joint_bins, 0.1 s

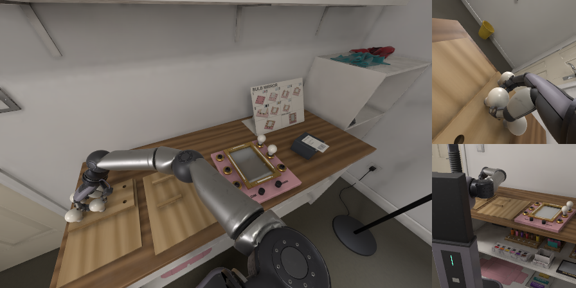R joints 89 6 82 52 -63 -53 -40, 581 130 78, 0 0 -100, 22 98 0, 39, tips 13 14 104, 20 66 105, 5 66 105, -9 34 50. Torso joints 704. Base. Head -40 43. Camera 115 -54 602, 56 -47 -68, -64 -76 0

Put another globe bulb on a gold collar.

130 128 128 128 129 127 129 76 128 128 128 128 128 128 128 128 128 128 128 128 128 128 128 128 128 128
